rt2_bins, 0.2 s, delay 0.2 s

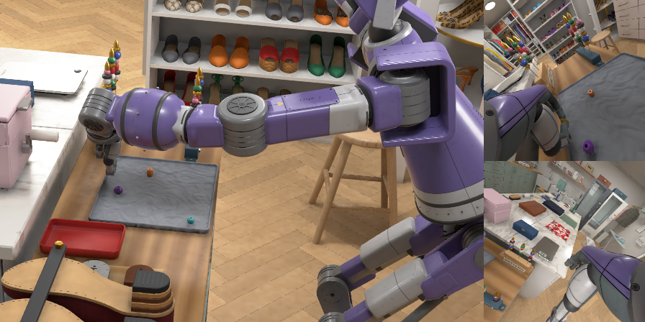R 517 -324 420, 0 0 -100, 100 0 0, 96, tips 15 -12 123, 21 106 124, 4 106 125, -13 107 122. L 658 110 33, 1 -1 -100, -11 99 -2, 0, tips 18 -35 106, 18 -57 108, 7 -43 67, -10 -40 60. Base. Camera 343 1640 879, 2 -89 -46, -99 -7 9

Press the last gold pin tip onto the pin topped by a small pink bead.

0 128 128 128 128 128 128 0 128 128 128 128 128 128 128 128 128 128 128 128 108 104 146 127 128 153 254 128 128 128 128 128 128 128 128 128 128 128 128 128 128 128
